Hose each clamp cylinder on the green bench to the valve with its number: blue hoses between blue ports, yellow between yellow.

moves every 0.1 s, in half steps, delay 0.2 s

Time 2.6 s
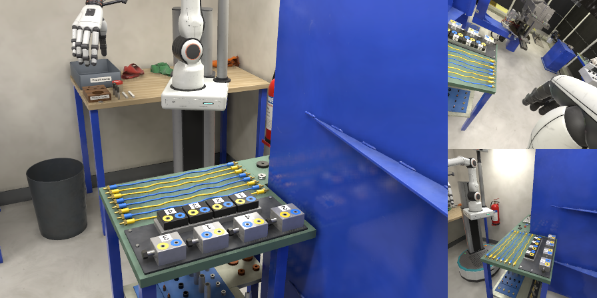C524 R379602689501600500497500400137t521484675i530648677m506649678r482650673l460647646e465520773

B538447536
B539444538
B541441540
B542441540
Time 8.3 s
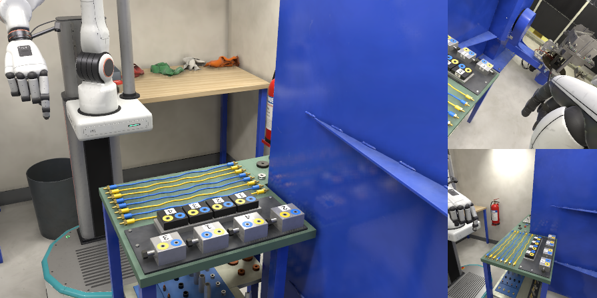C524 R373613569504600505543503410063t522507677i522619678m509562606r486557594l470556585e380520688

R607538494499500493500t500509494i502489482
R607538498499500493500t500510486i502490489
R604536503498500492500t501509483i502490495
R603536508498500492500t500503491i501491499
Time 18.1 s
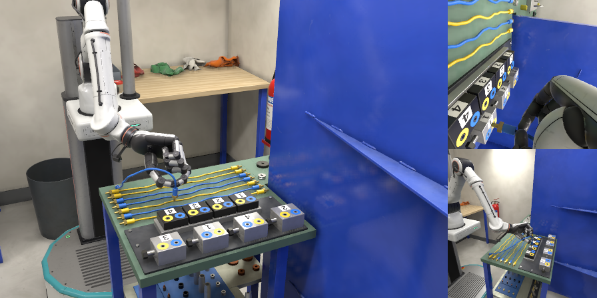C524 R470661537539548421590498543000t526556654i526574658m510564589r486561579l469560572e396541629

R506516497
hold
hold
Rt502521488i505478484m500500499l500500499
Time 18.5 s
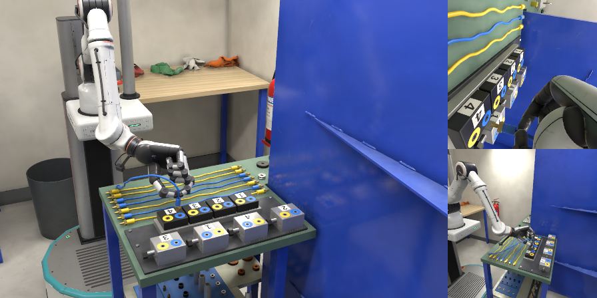C524 R472667535537547420590500543000t526556654i526574658m510564589r486561579l469560572e399546624

Rt501517491i504481488m500501497r499502498l500501498
Rt500513494i503485491
R498498503t500512494i503486491m500500499r500501499l501500500
Rm500500501
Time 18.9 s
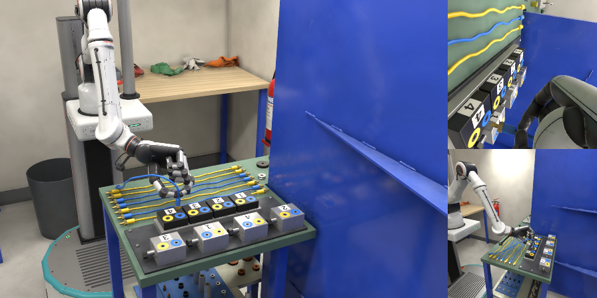C524 R472667535537547420590500543000t526555655i526574658m510564588r486561579l468560571e399546624

R499498502r500499501l501499501
Rm500500502
hold
Rl501500501
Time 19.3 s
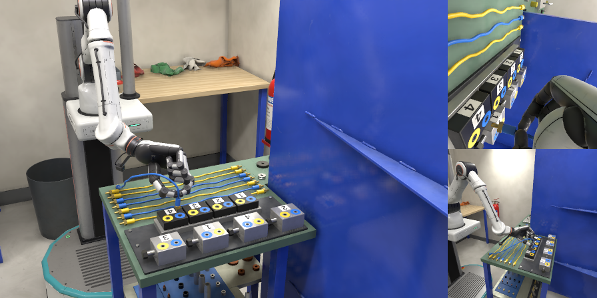C524 R472667535537547420591500543000t526555655i526574658m510565587r486562579l468560571e399546624

R501500503
R508504502
R511508504
R510512503
R505510503
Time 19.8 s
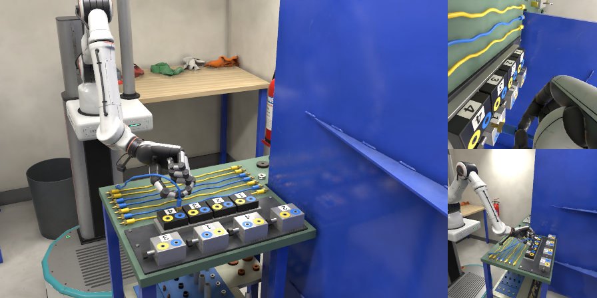C524 R473668535538547420590500543000t526555655i526574658m510564589r485561579l469560572e400546624

hold
R499500502
hold
hold
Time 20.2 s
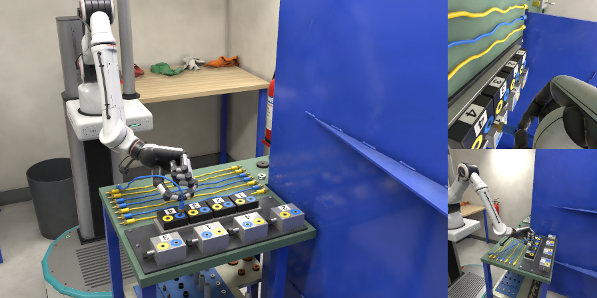C524 R474670535537547420591500543000t526555655i526574658m510564589r485561579l469560572e401548623

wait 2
R497500501
R496504503
R496510503
R497510501
R497506501
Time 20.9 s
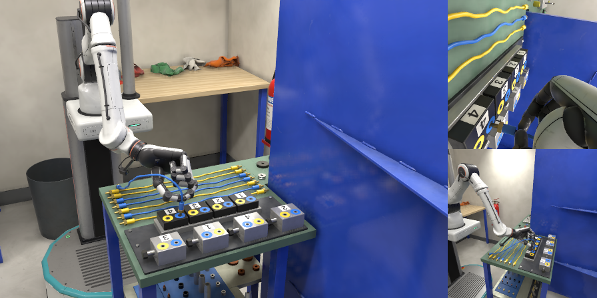C524 R474671536538547420590500543000t526555655i526574658m510564589r486561579l469560572e401548622

R496506503t500513493i503485490
R495506502t501516491i504483488
R492508502t501518490i504480486
R489512503t501521489i504478485
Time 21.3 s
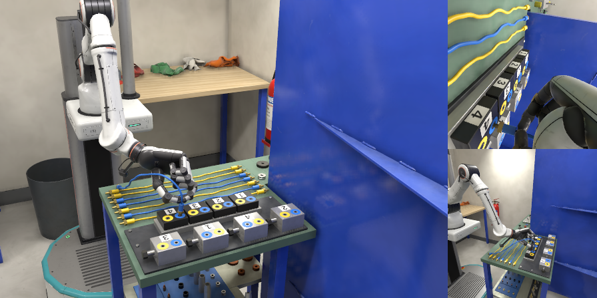C524 R474672535538547420590500543000t526555655i527574658m510564589r485561579l469560572e402549621

Rt502523487i505476483
Rt503525485i506474481
hold
hold
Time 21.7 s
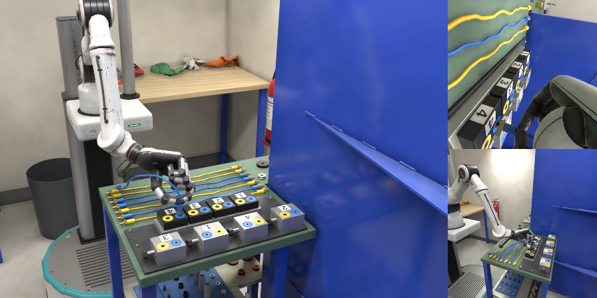C524 R473673535538547420590500543000t526556655i527574658m510564589r485561579l469560572e401550621

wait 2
R498510503
R500516504
R500520504
R500524504
R497526505
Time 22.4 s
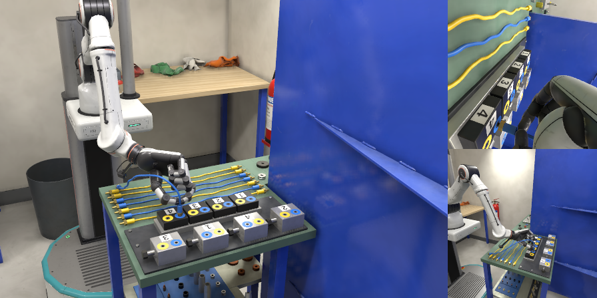C524 R473673535538547420590500543000t526556655i526574658m510564589r485561579l469560572e401550620

R498520503
hold
hold
hold
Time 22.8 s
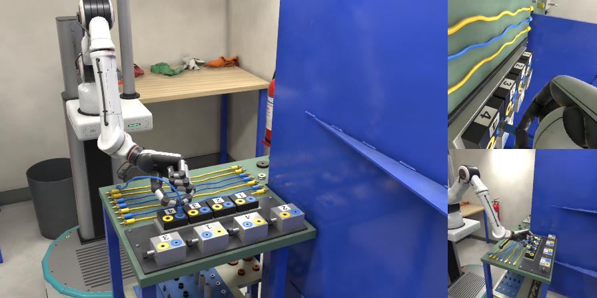C524 R473674536538546420590500543000t526556654i526574658m510564589r485561579l469560572e402551620

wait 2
R498512503
R498504503
R499498502
R499494502
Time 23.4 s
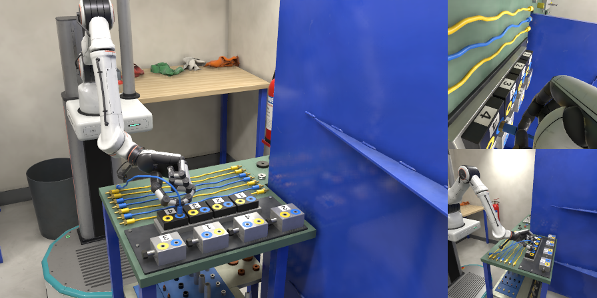C524 R473674536538547420590500543000t526556654i526574658m510564589r485561579l469560572e401551620

hold
Rt502523486i505476482
R499496502t502519489i505479485m500500499r500501499l500500499
Rt501515492i504483489m500501497r500501497l500501498
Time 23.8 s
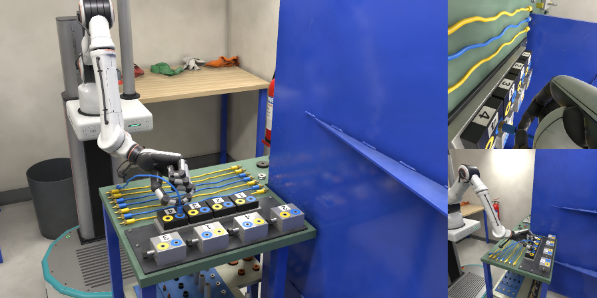C524 R473674536537547420590500543000t526556655i526574658m510564589r485561579l469560572e401550620

Rt500512494i503486491m500500498r500501498l500501499
Rt501514492i504484489m499500500l501500500
R499498502t500512493i503487490m499499502r500499502l501499502
R499500502t499503497i501498495m500498506r500499505l501498505
Rt499492500i499511498m500497513r500496508l502496507
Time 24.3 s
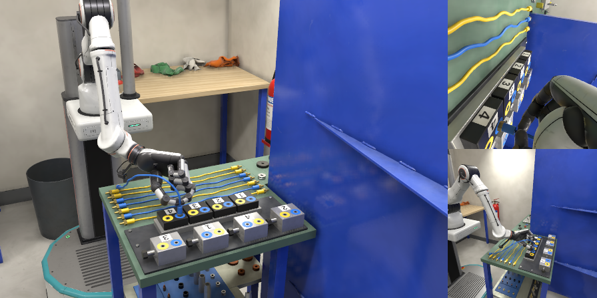C524 R473674536538547420590500543000t526555655i526574658m509565587r486562578l468560570e401550620

Rt498488500i497515499m500498515r500496512l501496511
R498498503t498486501i497516501l501498508
R497498505t500493501i499507501m500501506r500499506
R491500516r500500503l501500503
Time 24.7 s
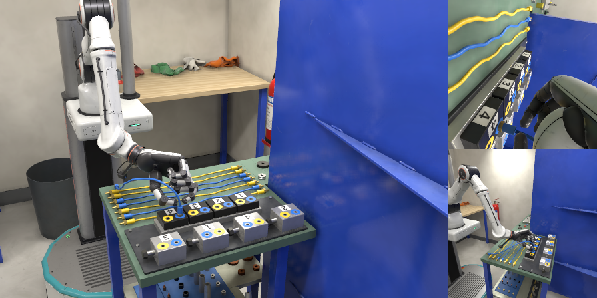C524 R473674536538547420590500543006t525547654i525586656m509561602r486557589l469555581e401550620

R484500532t500501500r500500502
R478500554
R479504578
R480504597
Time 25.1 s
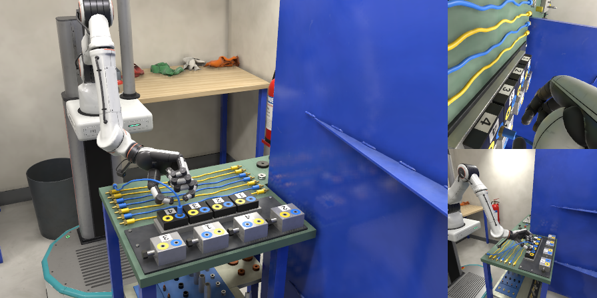C524 R471674541537547420590500543013t524542655i525591657m509562605r486557594l470555585e401549621

R482496605
R471478592504498497500
R452454565515494494500
R441440540523490492500
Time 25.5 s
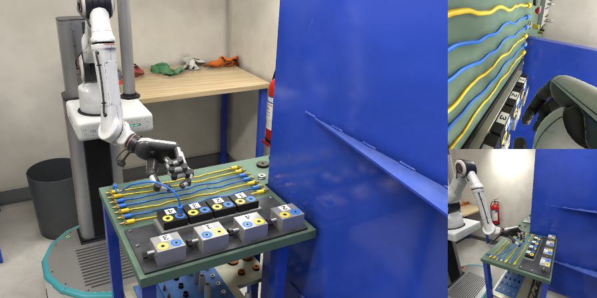C524 R467674558538547420590500543013t524543655i525591657m509562605r486557594l470555585e400543628

R443442528527488492500
R448450523530488496500
R449456522531490502500
R446460522532490504500
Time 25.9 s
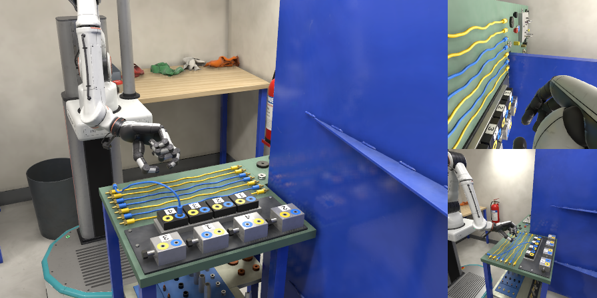C524 R457664570545555430587489547012t524543655i525591657m509562605r486557594l470555585e390533637

R446466522530492508500
R444472521532494513500
R442480522532494516500
R441494519532496520500
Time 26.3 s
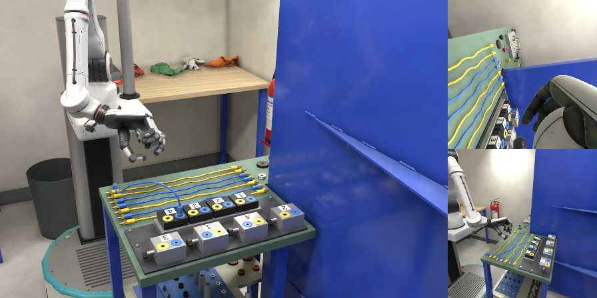C524 R445655577548571449584479550012t524543655i525591657m509562605r486557594l470555585e382528646

R443508516533498523500
R448518510530500524500
R453526510529502526500
R458530509528502527500
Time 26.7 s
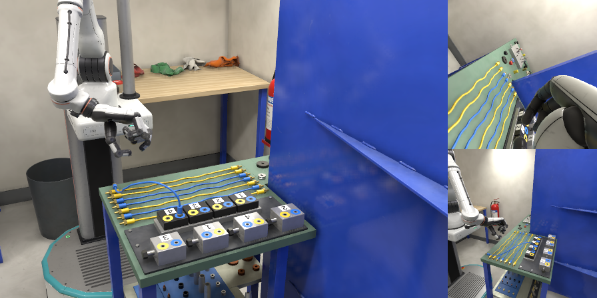C524 R432656583539587469585479547012t524543655i525591657m509562605r486557594l470555585e379526650

R461536508527504529500
R465542505524506530500
R468548507522506531500
R473554508519504527500
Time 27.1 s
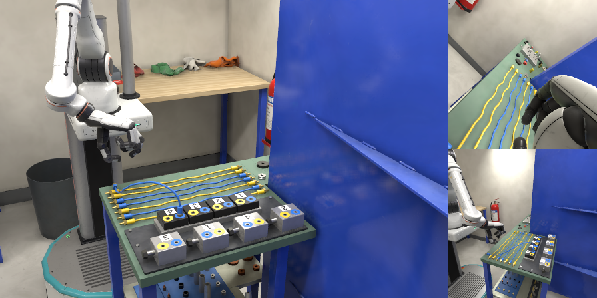C524 R423664586521597488590486542012t524543655i525591657m509562605r486557594l470555585e379528645

R474566509517504523500
R479564509511504518500
R483554509
R490532506
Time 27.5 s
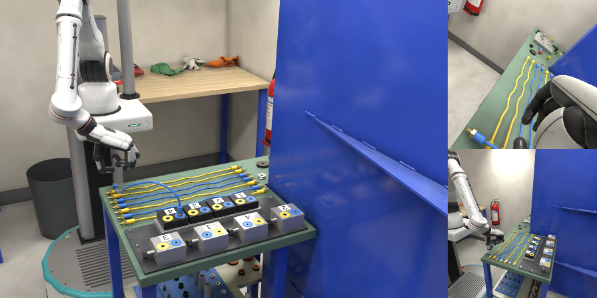C524 R416677588503600502592496538012t524543655i525591657m509562605r486557594l470555585e381533636

R495512504
hold
hold
hold
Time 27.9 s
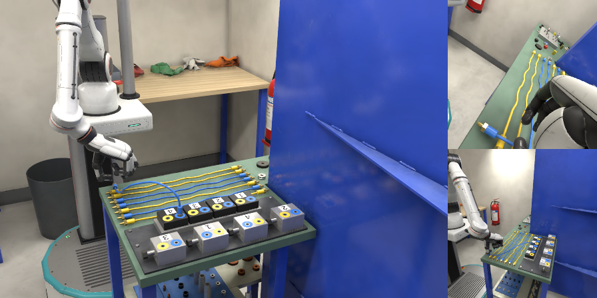C524 R414683589501600503593498538012t524543655i525591657m509562605r486557594l470555585e381537631

R491528511507510504500t500504500i500495500
R485554519514518508500
R487556518510514506500t500504500i500494500
R491540511t500503500i501494500
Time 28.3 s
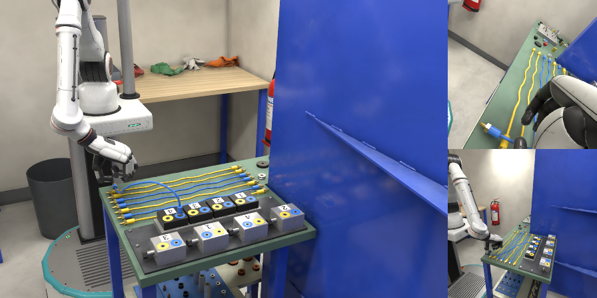C524 R414685590500600504594499535011t524544655i525590657m509562605r486557594l470555585e381538630

R495524509i501494500
R497516505t500503500i501494499
R499510502t500502501i500498500
R499510502t500502501i500499499
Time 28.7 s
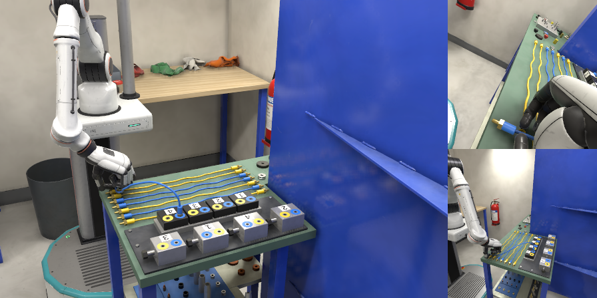C524 R412695593497600509596500529002t524549654i526582657m509562605r486557594l470555585e381542624

Rt500502501
Rt500502502
Rt500502502i499500500
Rt500502502
hold
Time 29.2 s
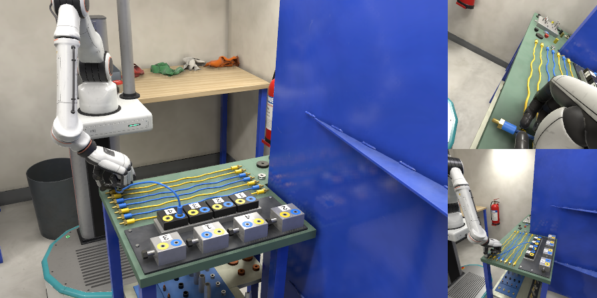C524 R412695593497600509596500529000t524553653i526582656m509562605r486557594l470555585e381542624

Rt500502501
hold
hold
Rt499500502
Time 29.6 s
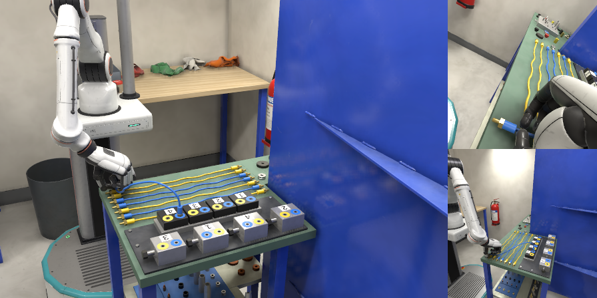C524 R412695593497600509596500529000t525556653i525583657m509562605r486557594l470555585e381543624

Rt499500502
hold
Rt499500502
R500502500t499500502
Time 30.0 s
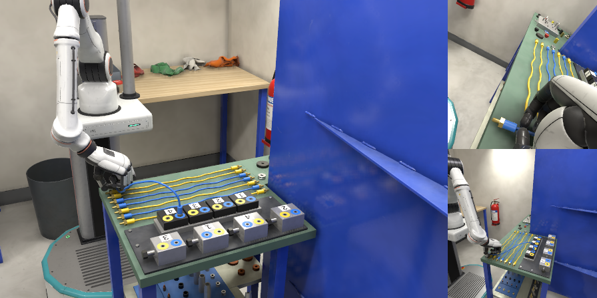C524 R412696593497600509596500529000t525558652i525583657m509562605r486557594l470555585e381543624

R502470497496498495500
R506428490489496491500t499501502
R527408497485492487500t500503501
R554414510486490485500t500503500
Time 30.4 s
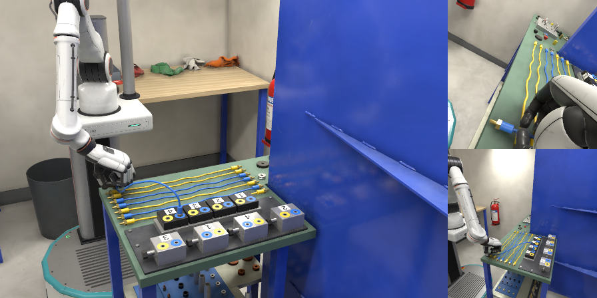C524 R412691592499600506595499530000t524559654i525583657m509562605r486557594l470555585e381541625

R578430516487488486500t500504500
R589442518489488487500t501506496i501492496m500500498r500500499l500500498
R592450520488488484500t502514491i503483491m500499495r500500496l501500496
R596454517487490481500t504521485i505476486r500500496
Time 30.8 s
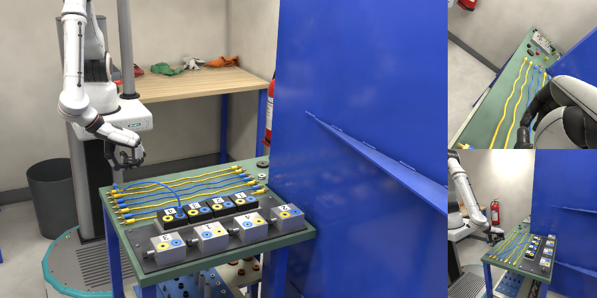C524 R423676592507600496593495536000t524562655i525583657m509562605r486557594l470555585e383531640

R597456516487490481500t503518488i504480489m500500495r500500496l502501496
R597460511487490481500t502513491i503485492m500500495r500500496l501501496
R600460506486492480500t502508495i502491495m500500496r500500496
R599462499485492482500t501503497i501496497m500500496r500501496l500500497
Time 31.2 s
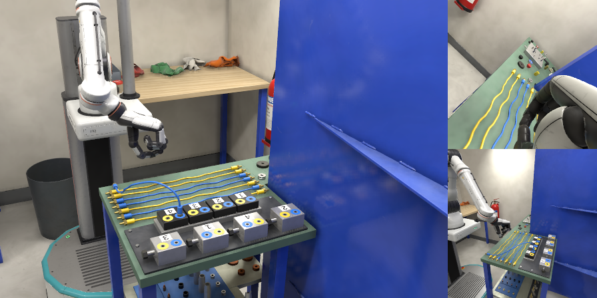C524 R446665595519597486589489545000t525564652i527578655m509562599r486557589l471556580e387527649

R599464491483494481500t500499500i500501500m500500496r500501496l500501497
R598466484483494481500t500496501i500504501m500500496r500501496l500501497
R594468472483496481500m500501496r499501497l500501497
R591468462480498482500t500499500i500499500m500501500r499502499l500501500
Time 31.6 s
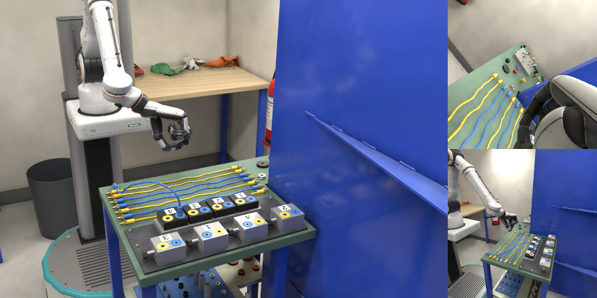C524 R468657594531592476585485551000t525562653i527580655m509562594r486558584l470557576e392526652

R585472451478500483500t502511494i502489494m500501503r499501502l500500502
R581474442478500483500t499498501i499500501m499499514r500499512l500498511
R575478432478502483500t499496502i499500502
R568482424477504485500
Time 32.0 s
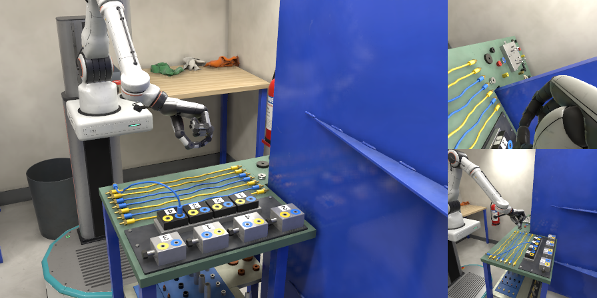C524 R488650583540584464582484554000t525562652i527578654m509563594r486559584l469558576e397528650

R562484418476506486500i500498501
R559488416475506488500i500497500l501500500
R555490414474508490500t500501501
R550494411474510490500t501504498i501496497m500501500r500500499l501500499
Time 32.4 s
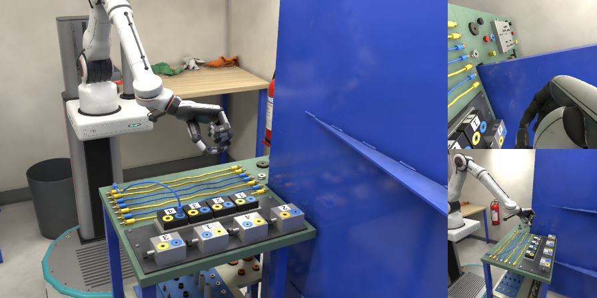C524 R503647566546573450583486555000t524558654i526579657m509561605r486557594l469556585e404533643

R547498409475510491500t502514492i503488491m500500496r500500496l501500496
R545504408474510492500t504522486i505480486m500500495
R545512408473510494500t503518489i503483489r500500496l501501496
R544522410475510495500t503512493i503488493m501500495r500500496l501501496
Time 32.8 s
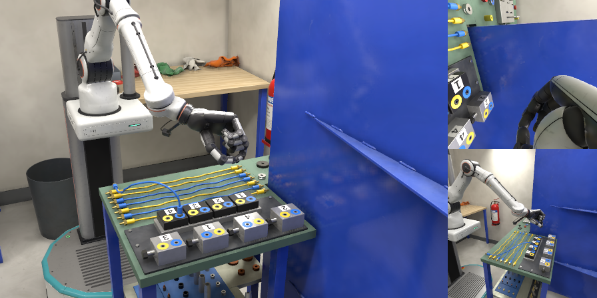C524 R513646548546563437585490552000t525560653i527577655m509562604r486557592l470556583e411541635

R539544419479510497500t502507496i503493496m500500496r500500496
R532564435483510497500t501502498i500497498m500500496r500501496l500501497
R518570464488508498500t499498500i495503501m500500496r500501496l500501497
R506568490493506501500t499495502i497505502m500500496r499501496l500501497
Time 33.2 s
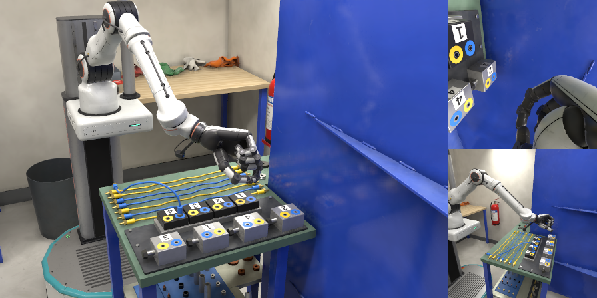C524 R523653526541550424589497546000t526561652i532576654m509562597r486557586l470557578e419554626

R497552505t499496501m500501496r499501496l500501497
R496540511t500499500i500501500m500501499r499502499l500501500
R496524507t502511495i502489494m500501502r500501502l501500502
R498508503499500502500t503520489i503480488m500500502r500501502l501500501
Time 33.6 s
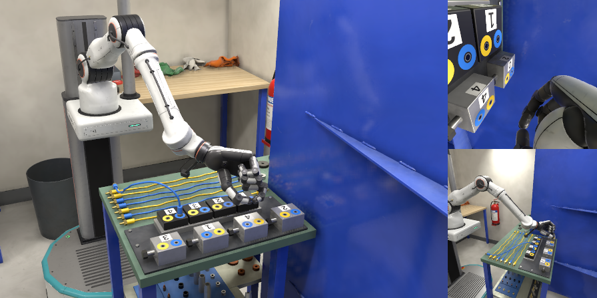C524 R524666523538547420590499543000t524557653i528581656m509562592r486558582l469558574e424564621

R497498501t503521488i503480487m500501499r500501499l501500499
R496496503500500500500t499495503i499504503m500499512r500498510l501497509
hold
hold
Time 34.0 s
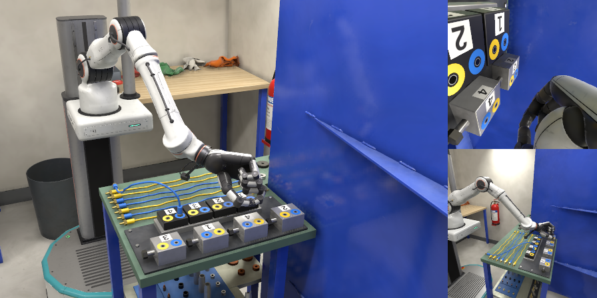C524 R524668524538547420590500543000t524562651i527576653m509563593r486560583l469558575e424565621

R498496499500490500500l500500502
R496494500500480500500t501500501i500500501
R494494499500484500500i500499501
R496496500500492500500t500497500i499498500
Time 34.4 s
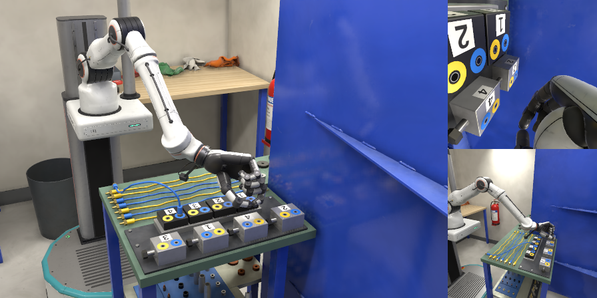C524 R524668524541547422588500547000t524557654i527580657m509562605r486557593l470555585e424566620

Rt500498500i500496500
Rt501506497i501495496m500500499r500500499l501500499
Rt503517492i503487491m500500496r500500496l501501496
Rt504524486i504481485m500499495
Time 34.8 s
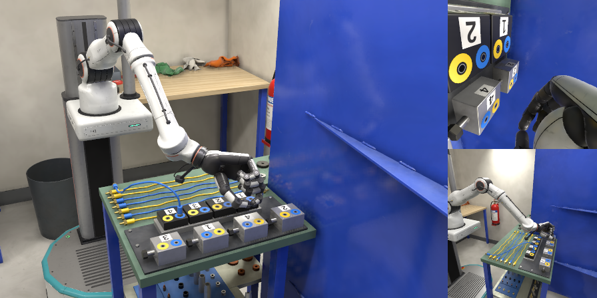C524 R524668524546547425585501552000t524555654i527577657m509562605r486557593l470555585e423567619

Rt503518489i502485489m500500495r500500496l501501496
R497496501t502512493i501489493m500500495r500500496l501501496
Rt502507496i502494496m500500496r500501496
Rt501502498i500499498m500500496r500501496l500501497
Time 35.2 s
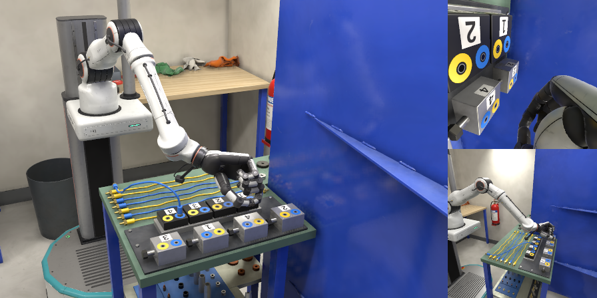C524 R524668524546547425585500552000t524561652i527575654m509561600r486557589l470556580e423567619

Rt500497501i498503501m500500496r500501496l500501497
Rt499494502i498505502m500500496r500501496l500501497
R490486513504498500500t500494502i500505502
R472458542513494501500t500492502i499507502m500500503r500499503l501499502
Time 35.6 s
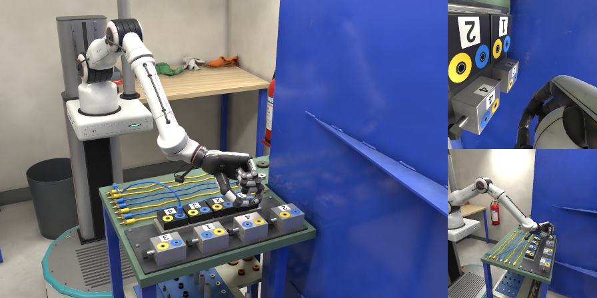C524 R524668524546547425585500552000t524559652i528578655m509562594r486558584l470558576e423567619

R456432565521490500500t500488501i498510501m500500509r500499506l501497505
R451424575525488500500t500487501i498511501m500502511l501498508
R450430573528488504500i498507500m500501509r499500503l500499506
R450432573529488505500t500496500i499502500r499500503l500500504
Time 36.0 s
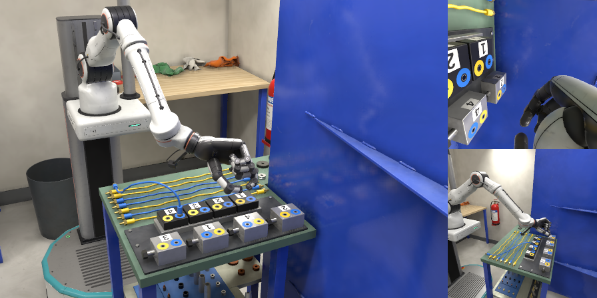C524 R518658534550554432583495556006t524548654i526588657m509561599r486557587l470556578e418557623

R445432572530490508500r500500503l500500503
R441436572531492510500t500501500r500500503
R439442571530492512500r500500503
R432450572528494516500
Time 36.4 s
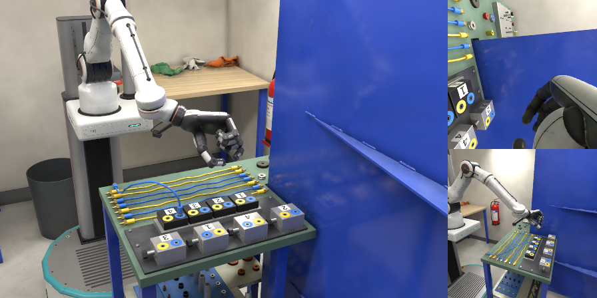C524 R508644550552568448579486560015t524541654i525592657m509562606r486557591l470555584e409543632

R422460569529496518500r500500502
R416474563529498521500
R409490556528500523500
R405504550527502525500
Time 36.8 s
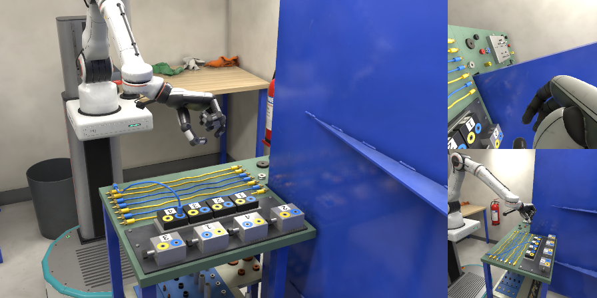C524 R493635567546582465578482560014t524542654i525592657m509562606r486557594l470556585e400533642

R403516542527504525500
R402526535528506527500
R403534530527508529500
R405540527524508530500
